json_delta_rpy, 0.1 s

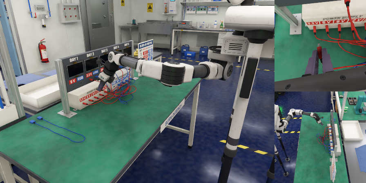R 852 224 149, 51 5 -86, 12 -99 1, 10. Base. Camera 165 1074 587, 42 -82 -39, -89 -46 -1

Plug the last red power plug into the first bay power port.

{"arm": {"position": {"x": 1.8, "y": 3.6, "z": 1.0}, "rotation": {"roll": 0.0, "pitch": 0.0, "yaw": -0.5}, "grip": 0.00}}
